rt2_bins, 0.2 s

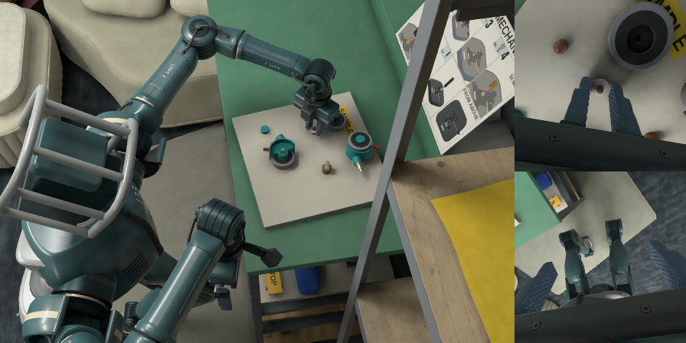R 338 -100 290, 0 0 -100, 0 -100 0, 110. L 472 436 41, -1 0 -100, 83 -56 -1, 23. Base. Camera 470 -532 1337, -9 53 -84, 99 11 -3

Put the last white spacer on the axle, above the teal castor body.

0 128 128 128 128 128 128 0 128 128 128 128 128 128 218 128 128 128
